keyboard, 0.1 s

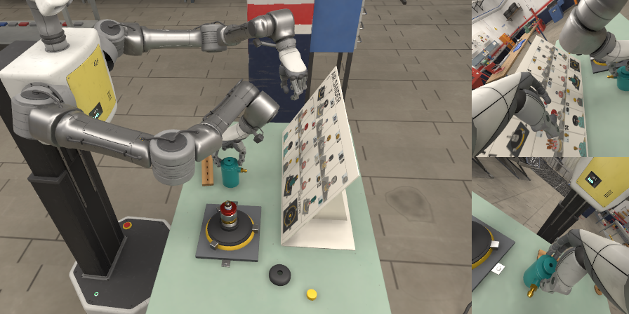R -56 806 890, 0 100 0, -99 0 14, 51, tips 13 18 134, 26 85 136, 7 85 135, -11 47 60. L 151 657 1046, 0 100 0, -42 0 91, 15, tips 16 -29 122, 18 -72 124, 7 -47 80, -11 -44 71. Base. Camera 910, -3 66 75, 100 4 0

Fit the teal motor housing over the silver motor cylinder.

R> r16 s5 e2 x15 thumb -1 0 0 L> x1
